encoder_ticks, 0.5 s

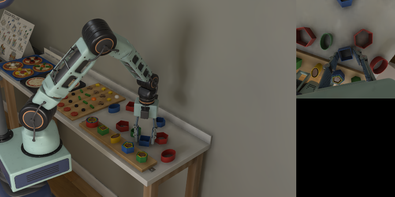R joints 40 33 40 116 -31 42 -28, 461 -54 29, 1 1 -100, 73 -69 0, 56. Torso joints 367. Base. Camera -331 -1152 968, 52 71 -48, 82 -57 5
2504,2425,2502,3365,1694,2522,1735,56,367,0,0,2048

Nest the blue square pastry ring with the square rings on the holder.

2503,2425,2501,3366,1694,2522,1735,40,367,0,0,2048
